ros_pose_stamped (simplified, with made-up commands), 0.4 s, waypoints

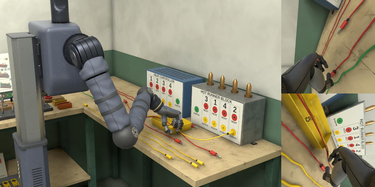R 475 -210 887, 3 -52 -86, 100 6 0, 8, tips 17 31 107, 18 63 108, 6 44 74, -10 40 66, -21 39 60. L 426 539 886, -3 51 -86, -100 -7 0, 8, tips 17 -31 106, 18 -64 108, 6 -43 74, -10 -40 66, -21 -39 60. Base. Camera -403 -1475 1542, 46 84 -29, 87 -49 0
right_pose: {position: {x: 0.4754, y: -0.2098, z: 0.8875}, orientation: {x: 0.659, y: 0.702, z: -0.185, w: 0.195}}
right_gripper: {position: 0.0075}
right_thumb: {thumb_x: 0.0172, thumb_y: 0.0309, thumb_z: 0.1065}
right_index: {index_x: 0.0178, index_y: 0.0631, index_z: 0.1079}
right_middle: {middle_x: 0.0063, middle_y: 0.0437, middle_z: 0.0741}
right_ring: {ring_x: -0.0100, ring_y: 0.0404, ring_z: 0.0663}
right_little: {little_x: -0.0214, little_y: 0.0390, little_z: 0.0595}
left_pose: {position: {x: 0.4264, y: 0.5387, z: 0.8863}, orientation: {x: -0.704, y: 0.658, z: 0.194, w: 0.182}}
left_gripper: {position: 0.0076}
left_thumb: {thumb_x: 0.0173, thumb_y: -0.0310, thumb_z: 0.1062}
left_index: {index_x: 0.0176, index_y: -0.0637, index_z: 0.1077}
left_middle: {middle_x: 0.0064, middle_y: -0.0435, middle_z: 0.0739}
left_ring: {ring_x: -0.0100, ring_y: -0.0398, ring_z: 0.0663}
left_little: {little_x: -0.0212, little_y: -0.0387, little_z: 0.0602}
base: {forward: 0.0000, left: 0.0000, turn_left: 0.000}

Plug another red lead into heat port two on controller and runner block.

right_pose: {position: {x: 0.4745, y: -0.2115, z: 0.8615}, orientation: {x: 0.658, y: 0.703, z: -0.185, w: 0.196}}
right_gripper: {position: 0.0076}
right_thumb: {thumb_x: 0.0176, thumb_y: 0.0304, thumb_z: 0.1063}
right_index: {index_x: 0.0178, index_y: 0.0628, index_z: 0.1078}
right_middle: {middle_x: 0.0062, middle_y: 0.0439, middle_z: 0.0733}
right_ring: {ring_x: -0.0100, ring_y: 0.0406, ring_z: 0.0663}
right_little: {little_x: -0.0205, little_y: 0.0388, little_z: 0.0589}
left_pose: {position: {x: 0.4274, y: 0.5405, z: 0.8623}, orientation: {x: -0.704, y: 0.658, z: 0.195, w: 0.182}}
left_gripper: {position: 0.0077}
left_thumb: {thumb_x: 0.0173, thumb_y: -0.0310, thumb_z: 0.1063}
left_index: {index_x: 0.0175, index_y: -0.0635, index_z: 0.1075}
left_middle: {middle_x: 0.0064, middle_y: -0.0437, middle_z: 0.0731}
left_ring: {ring_x: -0.0101, ring_y: -0.0398, ring_z: 0.0663}
left_little: {little_x: -0.0211, little_y: -0.0387, little_z: 0.0603}
base: {forward: 0.0003, left: 0.0000, turn_left: 0.000}
